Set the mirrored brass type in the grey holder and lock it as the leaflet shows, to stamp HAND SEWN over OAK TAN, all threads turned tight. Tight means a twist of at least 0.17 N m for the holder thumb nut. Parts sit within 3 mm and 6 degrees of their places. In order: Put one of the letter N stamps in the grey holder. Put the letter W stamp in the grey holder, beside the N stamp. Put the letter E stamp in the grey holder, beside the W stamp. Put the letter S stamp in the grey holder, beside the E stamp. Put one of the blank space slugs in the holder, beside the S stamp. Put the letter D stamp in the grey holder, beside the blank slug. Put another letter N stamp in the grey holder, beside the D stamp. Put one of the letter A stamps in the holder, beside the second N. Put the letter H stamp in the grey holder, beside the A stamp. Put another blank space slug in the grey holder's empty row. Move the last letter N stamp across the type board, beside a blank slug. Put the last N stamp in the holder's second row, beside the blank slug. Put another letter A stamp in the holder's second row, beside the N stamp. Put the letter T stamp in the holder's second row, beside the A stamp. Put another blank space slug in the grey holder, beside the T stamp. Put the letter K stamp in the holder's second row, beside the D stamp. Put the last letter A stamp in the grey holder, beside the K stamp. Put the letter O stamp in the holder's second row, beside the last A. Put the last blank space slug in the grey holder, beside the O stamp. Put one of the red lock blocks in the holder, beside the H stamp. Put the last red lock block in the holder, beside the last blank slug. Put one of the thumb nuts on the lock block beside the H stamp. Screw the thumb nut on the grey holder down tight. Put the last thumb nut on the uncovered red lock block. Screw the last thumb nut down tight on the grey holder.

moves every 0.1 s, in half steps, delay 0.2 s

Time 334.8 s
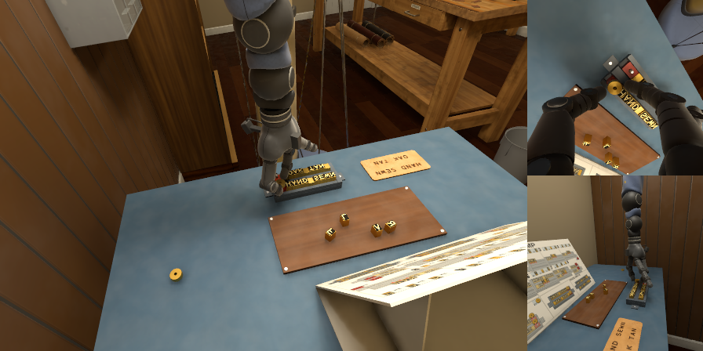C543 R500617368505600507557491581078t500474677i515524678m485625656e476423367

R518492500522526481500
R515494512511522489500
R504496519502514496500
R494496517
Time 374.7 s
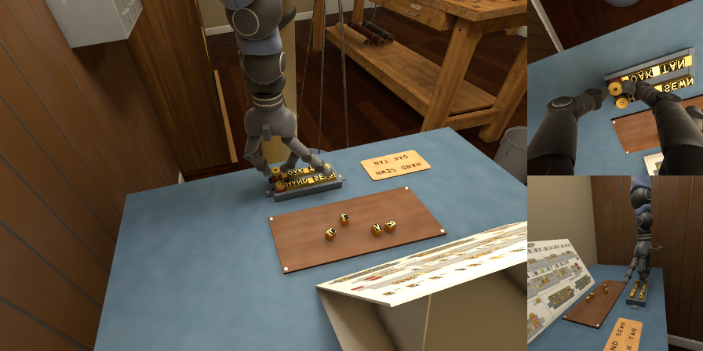C543 R495615378500600500598500481070t500480677i515519678m485625656e470421370

R496504503500548502500
R496502503500558502500
R496502503500558500500
R496500503498536500500
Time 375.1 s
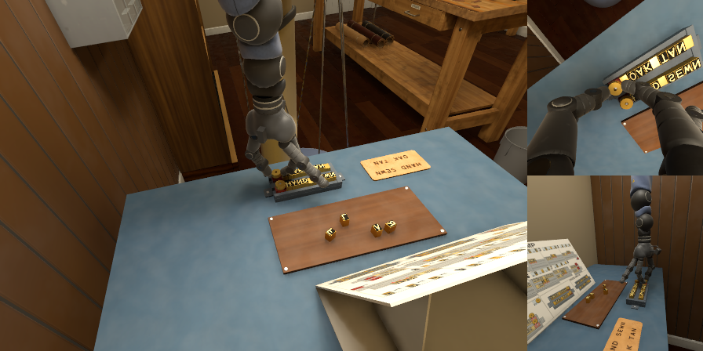C543 R494617378500600500589501454070t500480676i515519678m485625656e469423370

hold
hold
Rt500492500i500505500
Rt500487500i500509500
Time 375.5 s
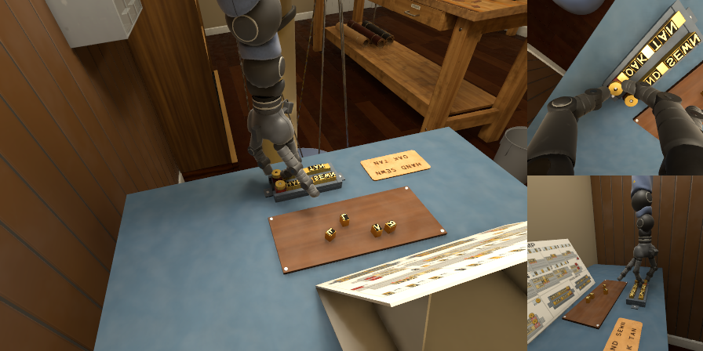C543 R494617378500600500576500435069t500480676i515519678m485625656e468424370

Rt500484499i500512500
Rt500493500i500508500
Rt500502500i500500501
Rt500507501i500496500
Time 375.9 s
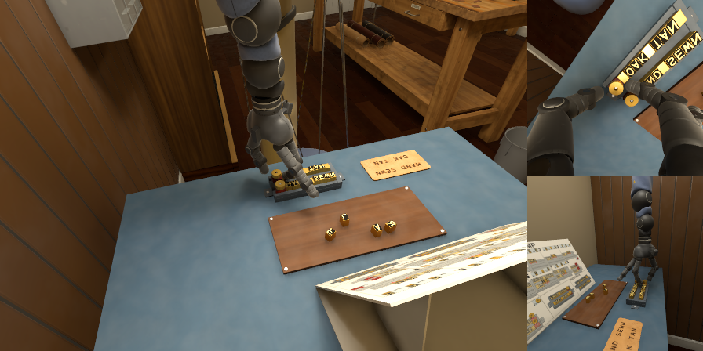C543 R494617378500600500576500436087t500467676i515528678m485625656e468424370

Ri500495500
hold
Rt500502500
hold
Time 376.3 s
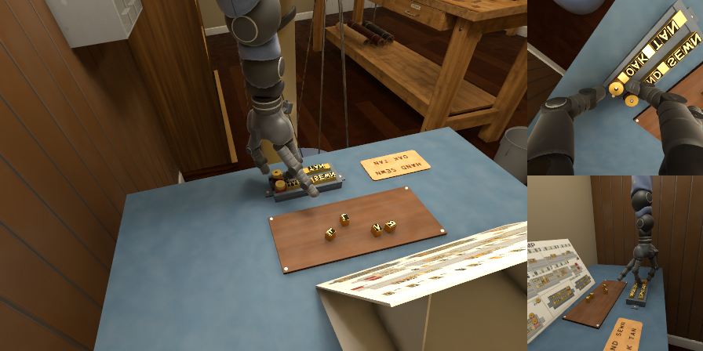C543 R494617378500600500577500436080t500473677i515526678m485625656e468424370

hold
R495494493490494485500
R492492485479488471500
R490488481474486465500
R496490479474486465500
R508494481481486474500
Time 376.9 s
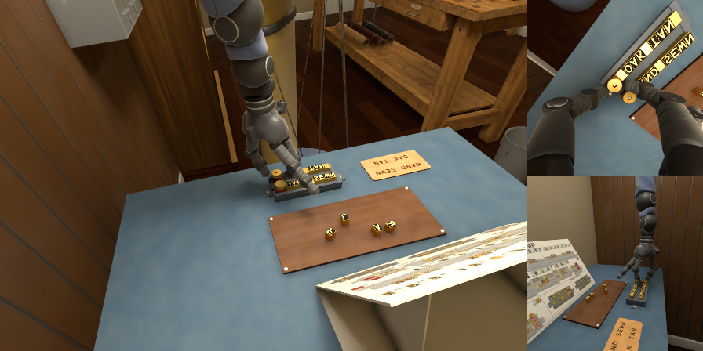C543 R493617376510599493579488439079t500474677i515525678m485625656e467423371

R518498486490486487500
R520498500497490494500
R515498512
R502496516
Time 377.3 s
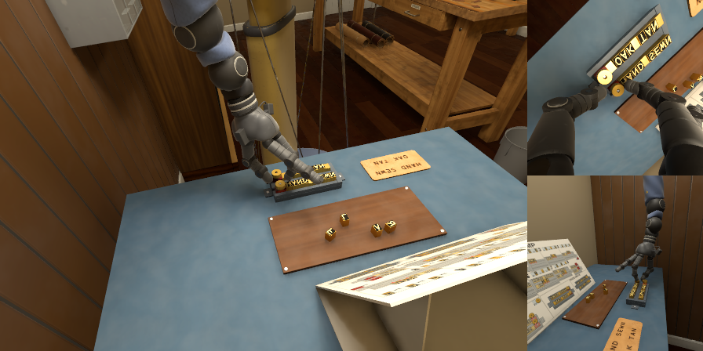C543 R495616372528594483581467451078t500474677i515525678m485625656e466425370

R494496519
R493498521t500501500
R497498524t500501499
R501498524t500502499
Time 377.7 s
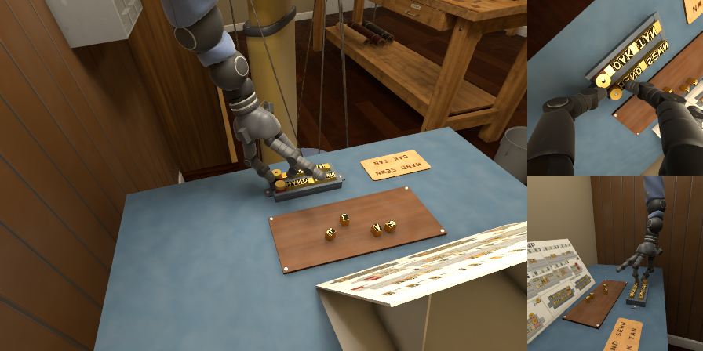C543 R496616374529594483581466453078t500474677i515525678m485625656e466426370

R505498523t500503498
R510498521t500505498
R512496520t500507498
R514496516t500510498
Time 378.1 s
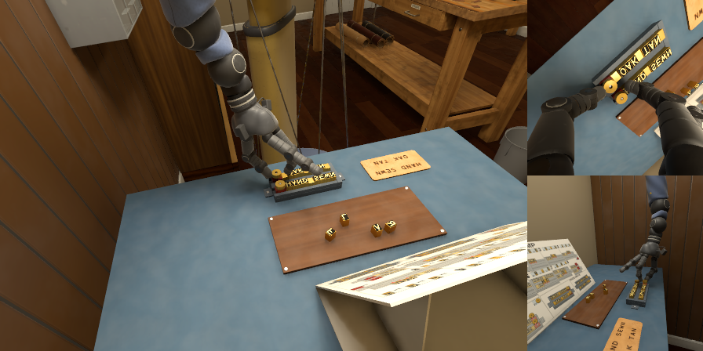C543 R495616378529594483581466453080t500473676i515525678m485625656e466427370

R517498512t500511498
R521498509t500513498
R524498505t500513498
R524498499498500500500
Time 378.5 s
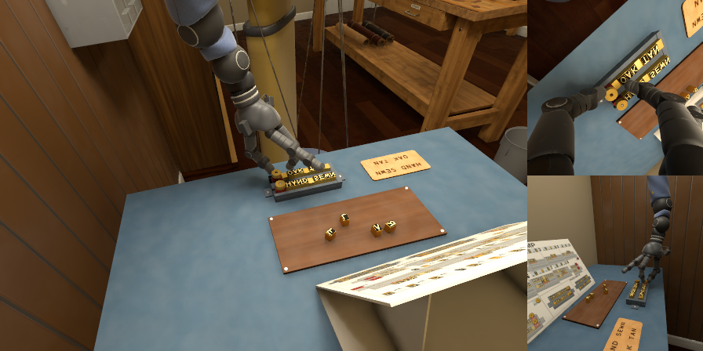C543 R497616381529594483581466452078t500474676i515525678m485625656e466428370

R523498495t500510497
R516496502t500506496
R503496512t500500497
R474498513t500490499
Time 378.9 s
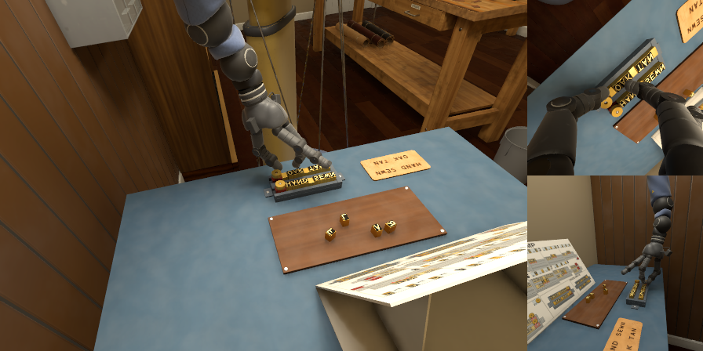C543 R501616383529594483581466452072t500480676i515525678m485625656e466428369

R452498500t500490502
R451498474t500493503
R466498450
R497498443
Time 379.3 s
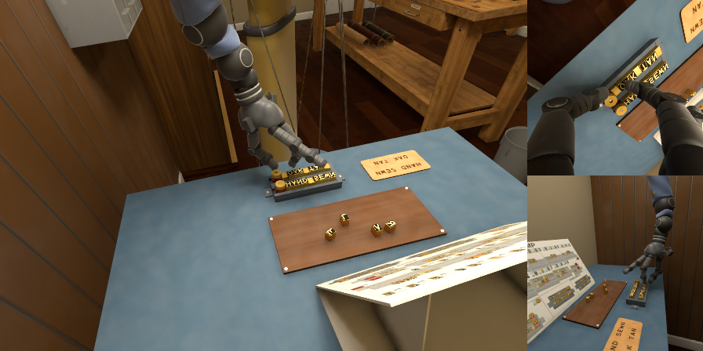C543 R496616383529594483581466452076t500476674i515525678m485625656e467429369

R526496455
R530496481
R519496506
R504498517
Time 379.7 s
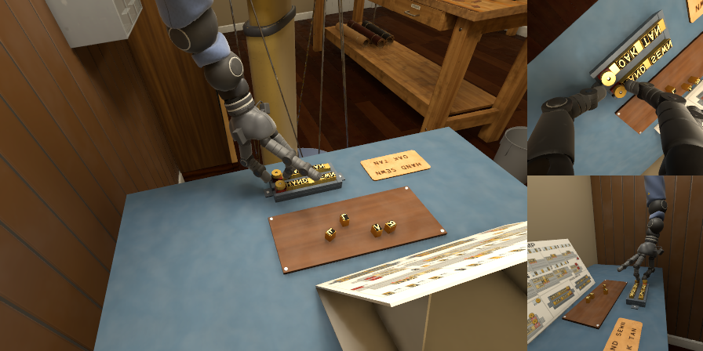C543 R495616373530594483581466453079t500473676i515525678m485625656e467426370

R494498517t500501500
R493498523t500502500
R495498524t500503500
R501498524t500504499
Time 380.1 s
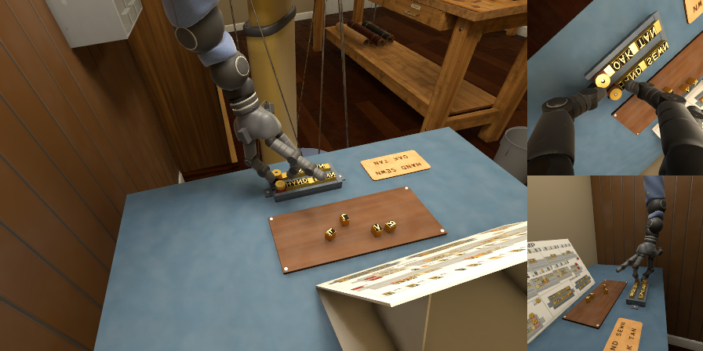C543 R496616373529594482581466453079t500474676i515525678m485625656e467426370

R505498525t500505499
R509498523t500506498
R512498520t500508497
R516498516t500509497
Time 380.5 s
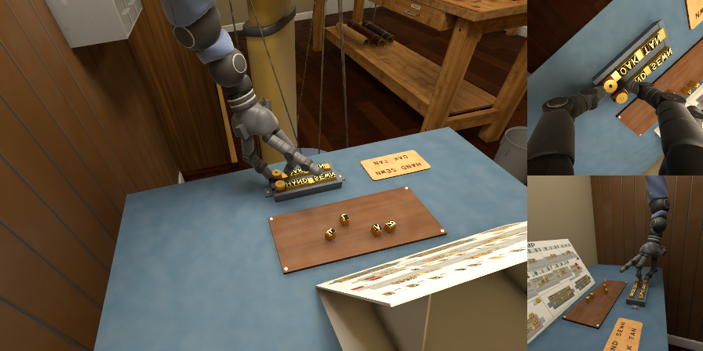C543 R495616378529594483581466453079t500473677i515525678m485625656e467427370

R520498515t500510496
R523496509t500510496
R522498505t500511496e492506501
R522498499
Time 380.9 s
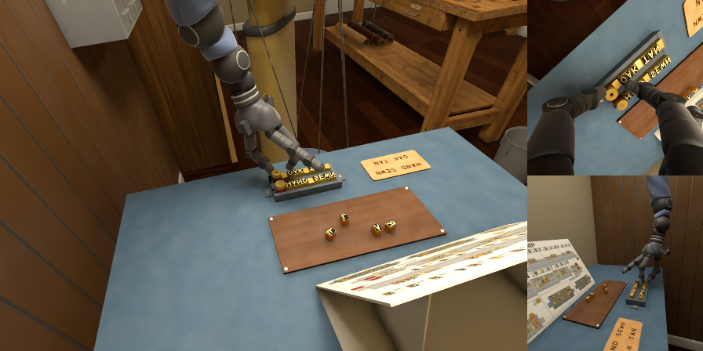C543 R497616381529594483581466453079t500474676i515525678m485625656e467428369

R523498497t500510498
R516498504t500509499
R503498512t500505500
R476498513t500496502
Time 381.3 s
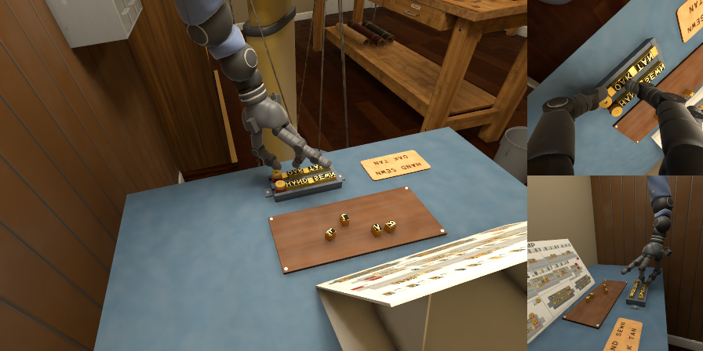C543 R501616383529594483581466452075t500478675i515525678m485625656e466428370

R451498502t500492502
R451496474t500492502
R466498450t500494501
R499498443
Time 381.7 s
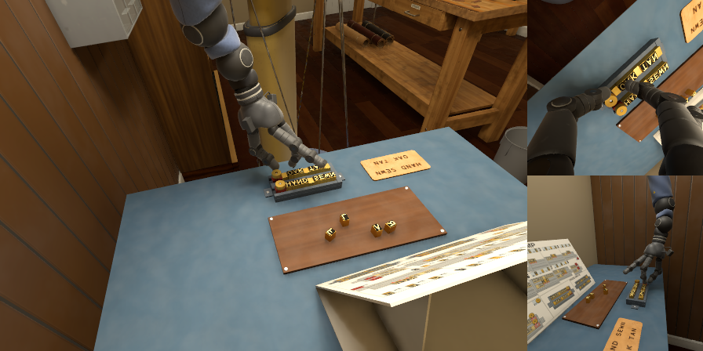C543 R496616383529594483581466452073t500479676i515525678m485625656e466429370

R526498453
R525498475
hold
hold
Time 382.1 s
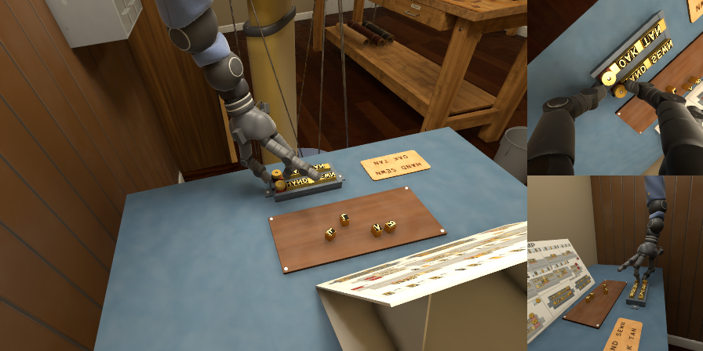C543 R495616372530594483581466453079t500474677i515525678m485625656e466426370

hold
R505498509
R508496515
R502496516
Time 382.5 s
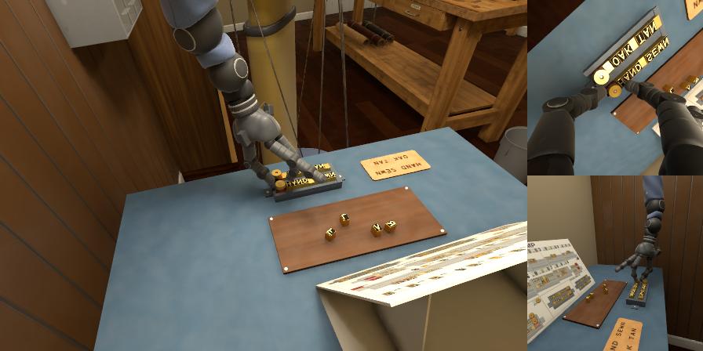C543 R496616371529594483581466452079t500474677i515525678m485625656e466426370

R496498518t500501500
R493498521t500502499
R495496524t500503498
R501496526t500504498
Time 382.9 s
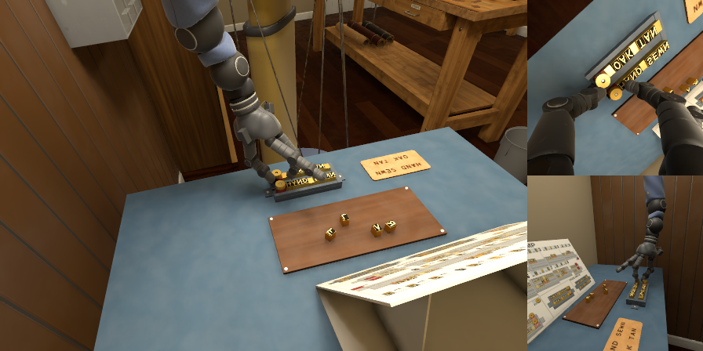C543 R496616373529594482581466453079t500474677i515525678m485625656e466426370

R505496525t500505498
R510498521t500507498
R512498518t500508498
R516498516t500509498
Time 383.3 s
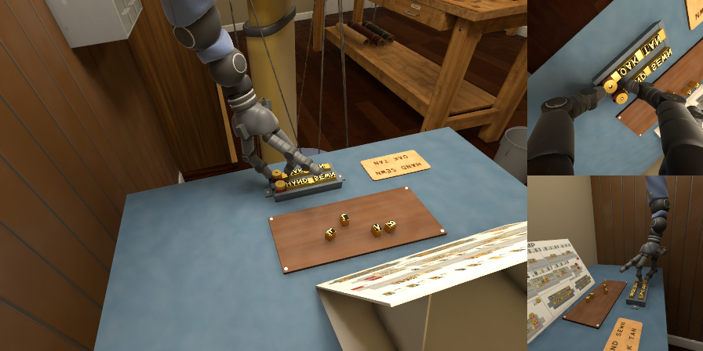C543 R495616378529594483581466453079t500473676i515525678m485625656e466427370

R520498515t500510498
R523498511t500511498
R524498503t500511498
R523498497
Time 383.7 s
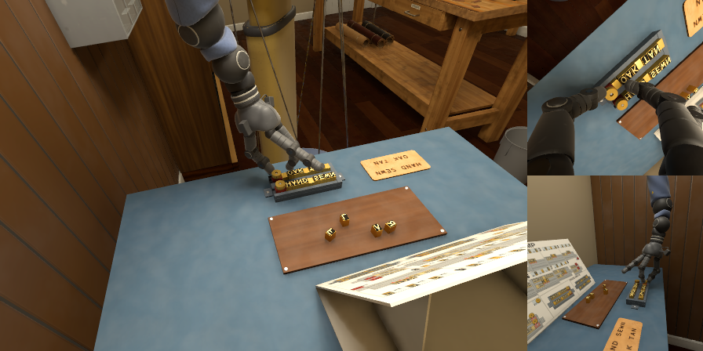C543 R497616381529594483581466453078t500474676i515525678m485625656e466428370

R521498496
R516498504t500508497
R505498513t500505497
R476498511t500497499
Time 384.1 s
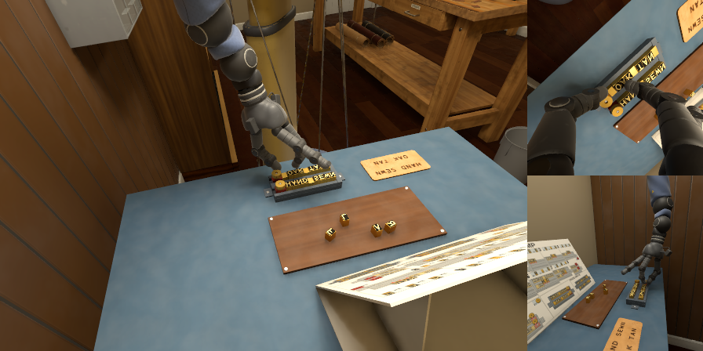C543 R500616383529594483581466452075t500477677i515525678m485625656e466428370

R452496500t500492502
R451496474t500492503
R468498450
R497498443
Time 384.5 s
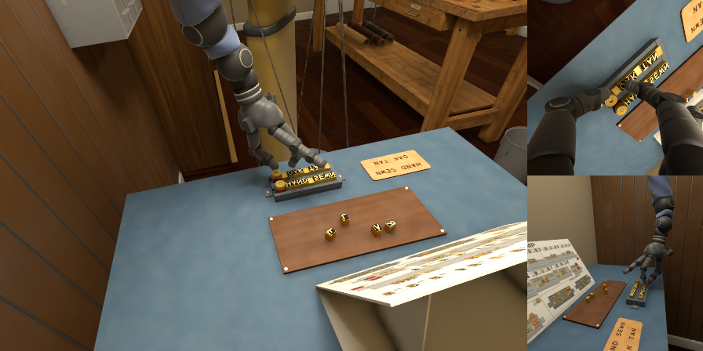C543 R496616383529594483581466452073t500479674i515525678m485625656e466429369

R526498455
R530498483
R517496506
R504496517
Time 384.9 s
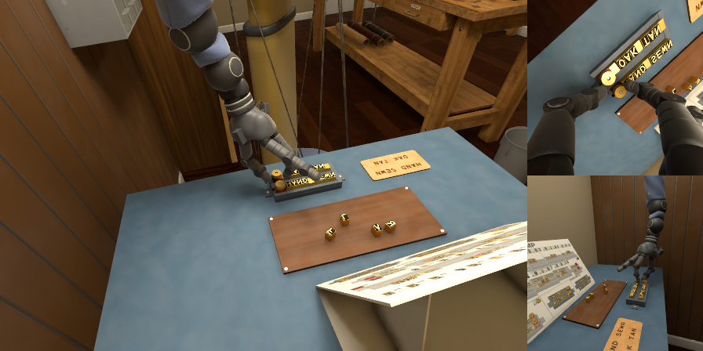C543 R495616373530594483581466452078t500474677i515525678m485625656e467426370

R496496518t500500499
R493498521t500501499
R495498524t500501498
R501496526t500503498
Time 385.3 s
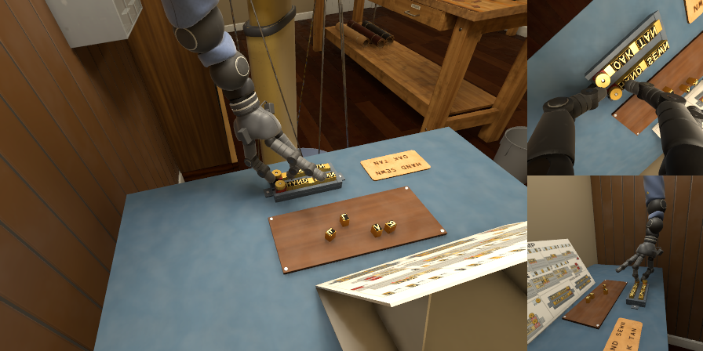C543 R496616373529594482581466453079t500474677i515525678m485625656e466426370

R505496525t500504498
R508498521t500507498
R510498519t500510498
R514498518t500512499
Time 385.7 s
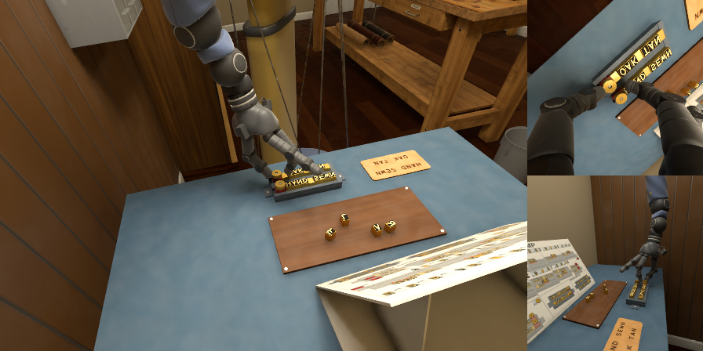C543 R495616378529594482581466453080t500472676i515525678m485625656e467427370

R518498514t500513499
R523498509t500514498
R524498505
R524498499t500513496
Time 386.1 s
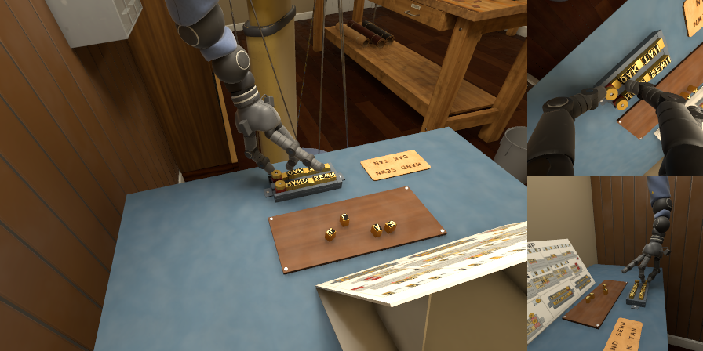C543 R496616381529594483581466453078t500474677i515525678m485625656e467428369

R523498495t500510495
R516498502t500506494
R503498512t500497496
R476500515t500489501
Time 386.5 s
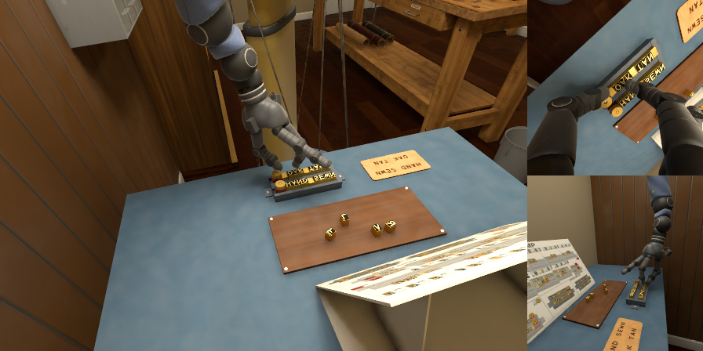C543 R501616383529594483581466452071t500482675i515525678m485625656e467428369

R451498502t500490504
R451496474t500494504
R466498450t500498503
R499498443e493492505
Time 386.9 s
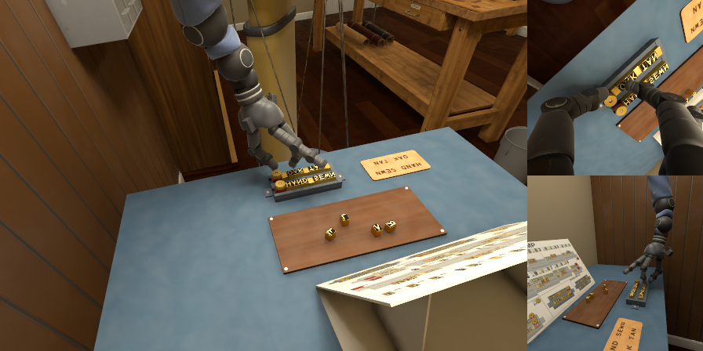C543 R496616383529594483581466452076t500476674i515525678m485625656e467429369

R526498453
R525498475
hold
hold
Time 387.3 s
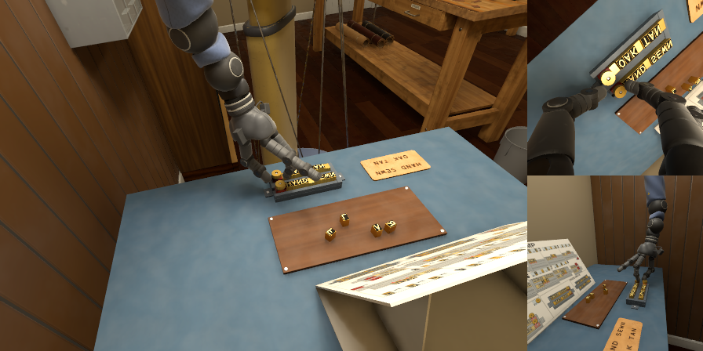C543 R495616372530594483581466453079t500474677i515525678m485625656e466426370

hold
R505496509
R508496515
R502498516
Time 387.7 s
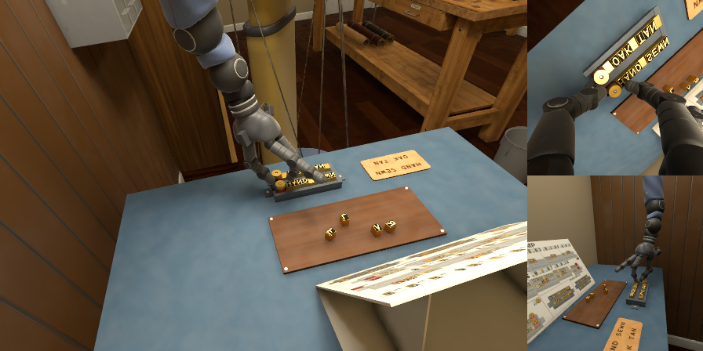C543 R496616371529594483581466452078t500474677i515525678m485625656e466426370

R494498517
R493498521t500500499
R497496524t500500499
R501496526t500501499
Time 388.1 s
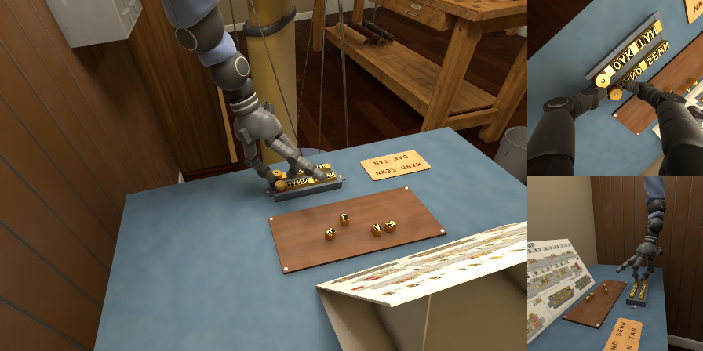C543 R496616373529594482581466453078t500475677i515525678m485625656e466426370

R503498525t500503499
R508498521t500506498
R512498518t500508498
R516498516t500510498
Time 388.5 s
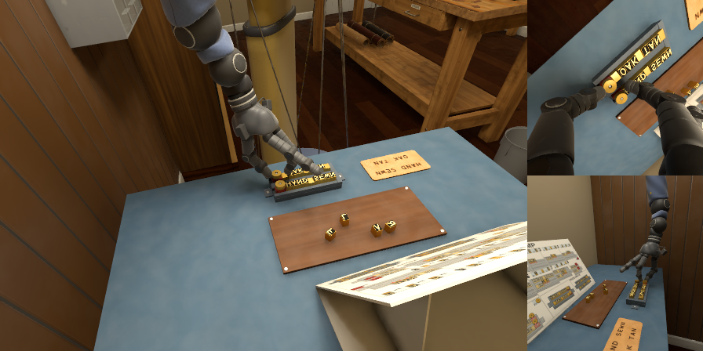C543 R495616378529594483581466453080t500472676i515525678m485625656e466427370

R518498514t500512498
R521498511t500513498
R524498505t500513497
R524496499
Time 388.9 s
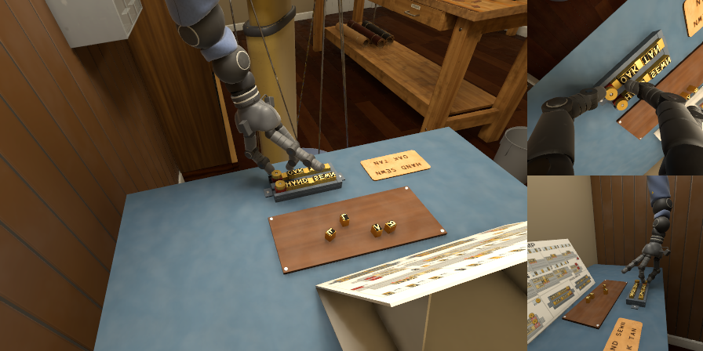C543 R497616381529594483581466453078t500474676i515525678m485625656e466428370

R523498495t500510496
R516498502t500506496
R503498512t500498499
R476498515t500490502
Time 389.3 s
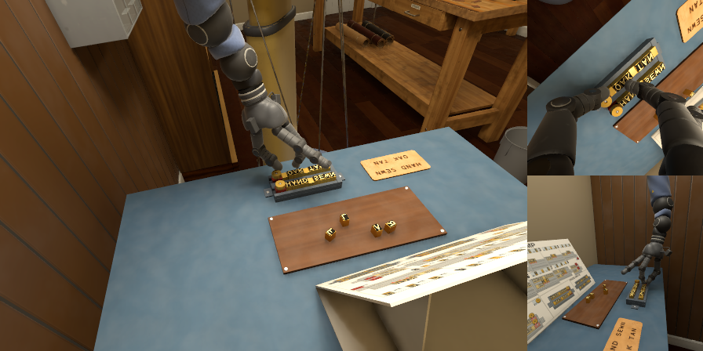C543 R501616383529594483581466452071t500482675i515525678m485625656e466428370

R451498502t500490503
R449498474t500493503
R468498450
R499498443
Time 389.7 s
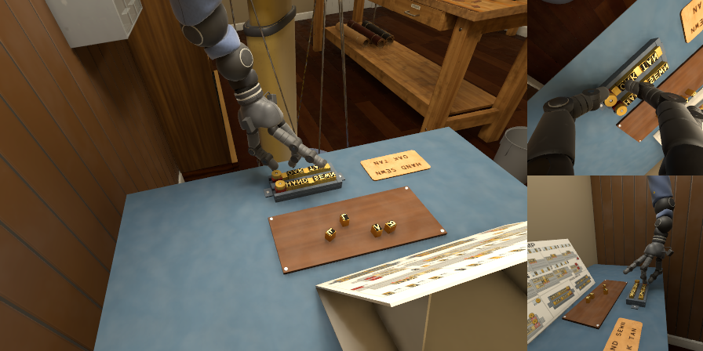C543 R496616383529594483581466452076t500477675i515525678m485625656e466429369

R526498455
R530496481
R517496506
R504496517
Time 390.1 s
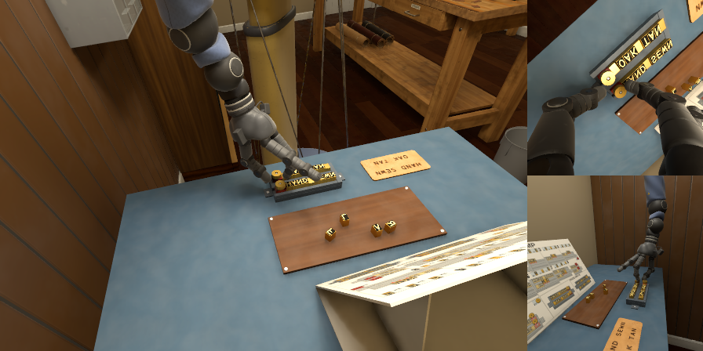C543 R495616373530594483581466452079t500473677i515525678m485625656e466426370

R494498517t500501500
R493498521t500502499
R497498524t500503498
R501498526t500504498
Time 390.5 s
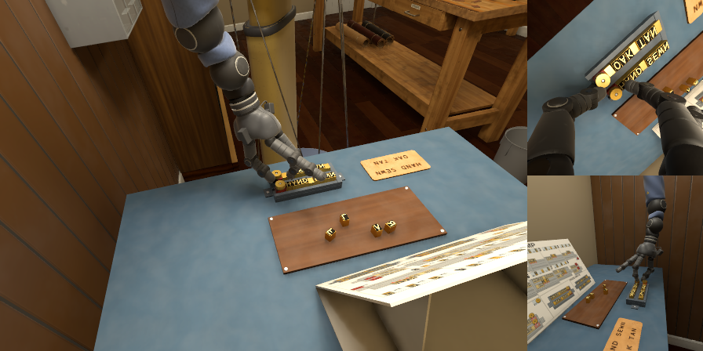C543 R496616374529594482581466453079t500474677i515525678m485625656e466426370

R505496525t500505498
R509496523t500506498
R512498520t500508498
R516498516t500509498
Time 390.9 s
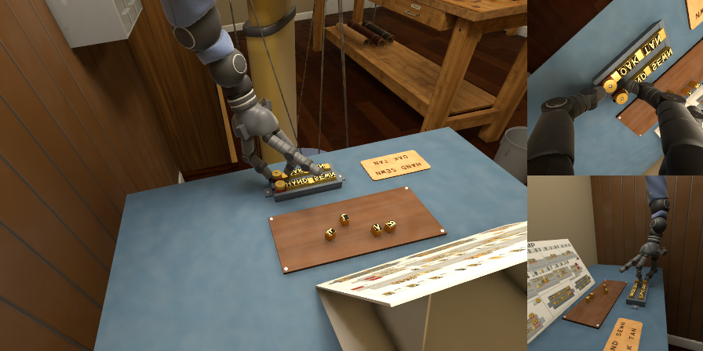C543 R495616378529594483581466453079t500473676i515525678m485625656e466427370

R518498514t500511498
R521498511t500512498
R524500505t500512498
R524500499
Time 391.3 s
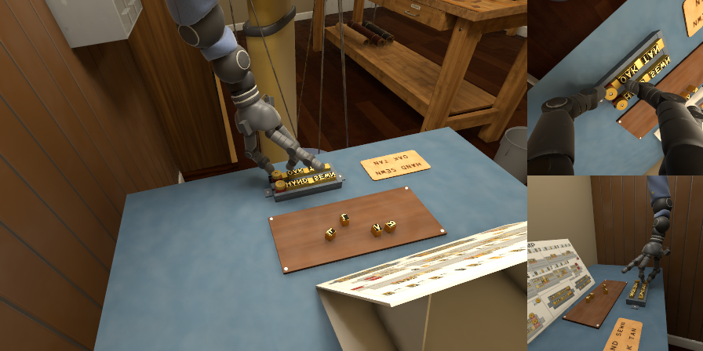C543 R497616381529594483581466453078t500474676i515525678m485625656e467428369

R523500495t500508497
R516500502t500504498
R503500512t500496499
R474498515t500488502
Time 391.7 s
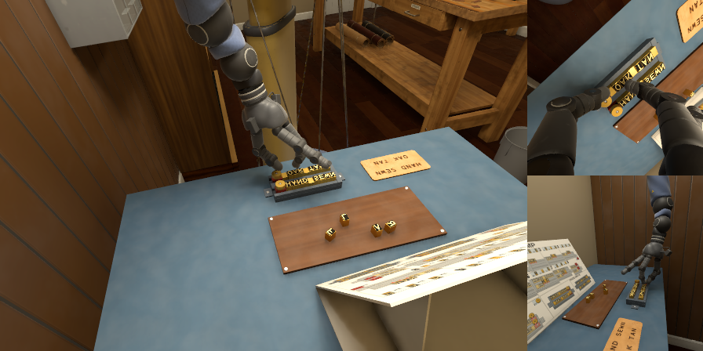C543 R501616382529594483581466452071t500482675i515525678m485625656e467428369

R451496504t500490502
R451496474t500495502
R468498448
R499500443
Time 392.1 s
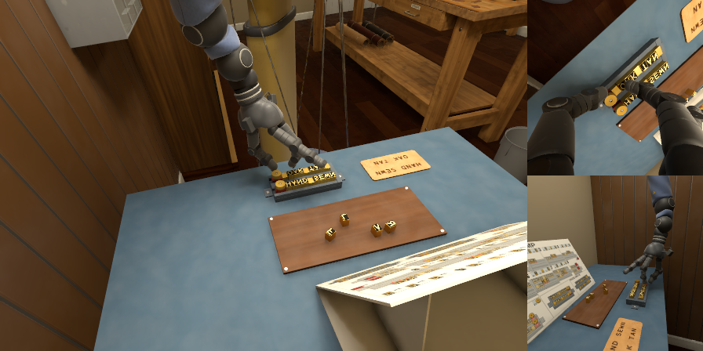C543 R496616383529594483581466452078t500474676i515525678m485625656e467429369

R526498453
R523496475
R509496493
hold
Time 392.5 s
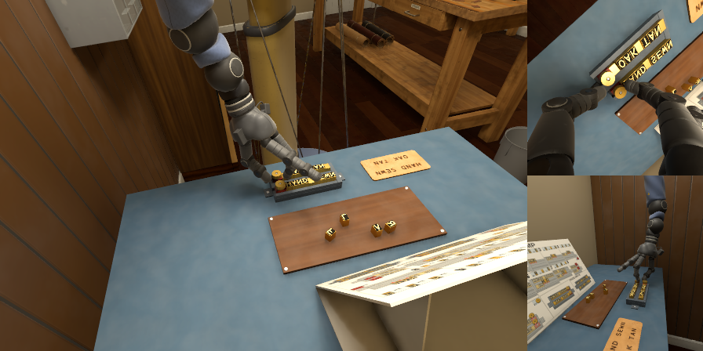C543 R495616372530594483581466452079t500473676i515525678m485625656e467426370

hold
hold
R505498511
R510498517
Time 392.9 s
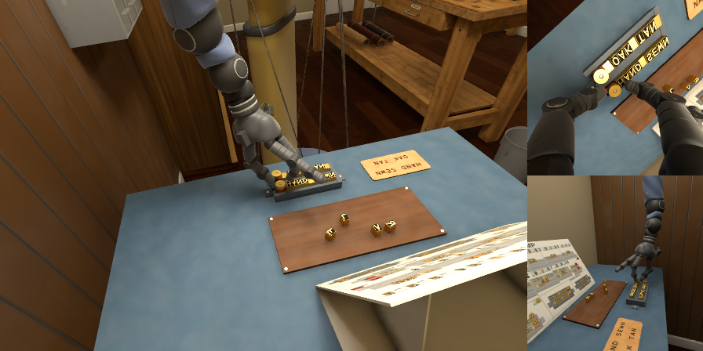C543 R496616371529594483581466453079t500473676i515525678m485625656e467426370

R504498517
R494496517t500501500
R493496521t500503500
R495498524t500503499
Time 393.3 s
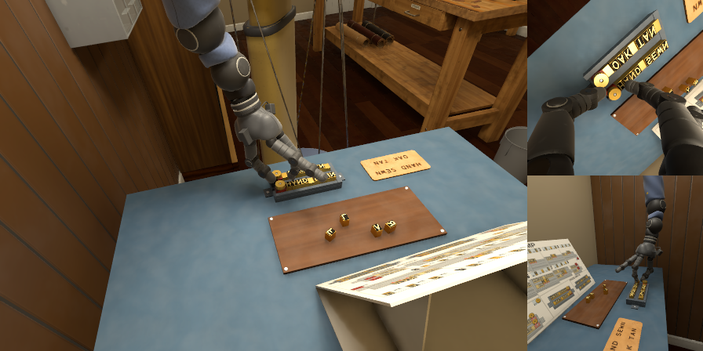C543 R497616373529594482581466453079t500474676i515525678m485625656e467426370

R501498524t500504499
R505496525t500505498
R510496521t500506498
R514498520t500507497
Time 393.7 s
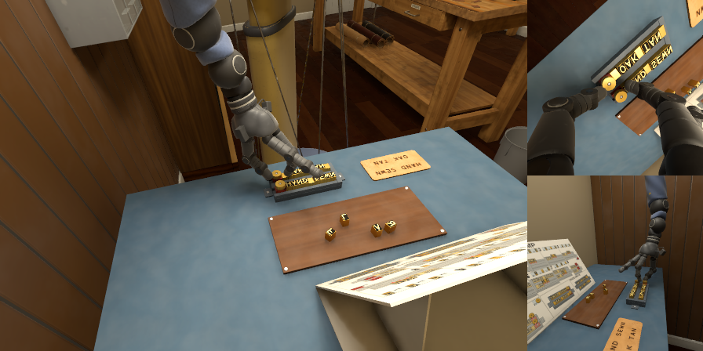C543 R495616376529594482581466453079t500474677i515525678m485625656e467427369

R516498516t500508497
R519498512t500509497
R521498509t500509497
R524498505t500510498
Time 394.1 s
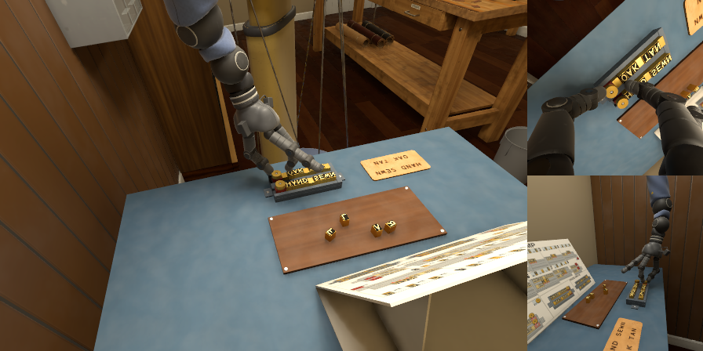C543 R496616380529594483581466453078t500474676i515525678m485625656e467428369

R524498499
R523500497t500508499
R516500504t500505500e494510501
R502500514t500498502
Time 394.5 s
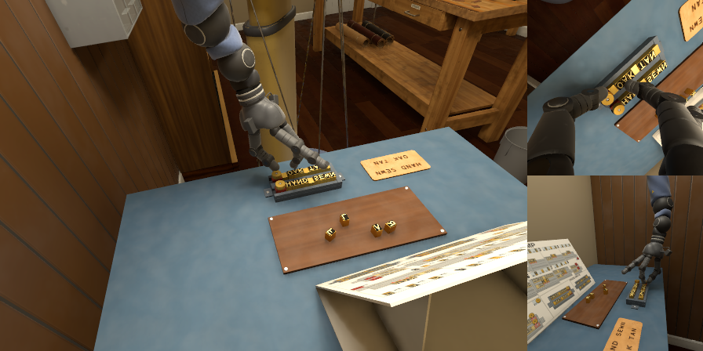C543 R500616382529594483581467452075t500478675i515525678m485625656e467428369

R476500513t500490503
R451498502t500491502
R453496474t500495500
R468496448
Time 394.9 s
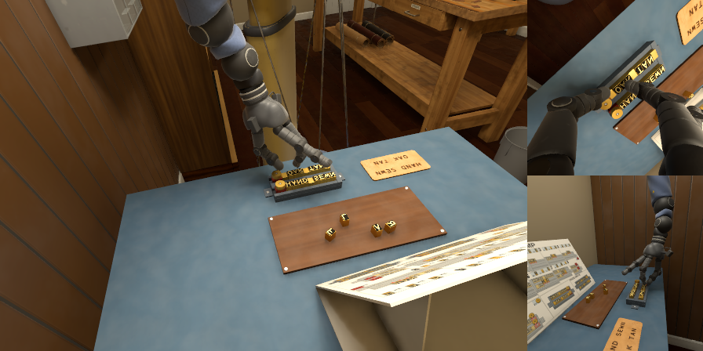C543 R499616384529594483581466452074t500479676i515525678m485625656e466429369

R499498443
R524498454
R528498483
R519496506
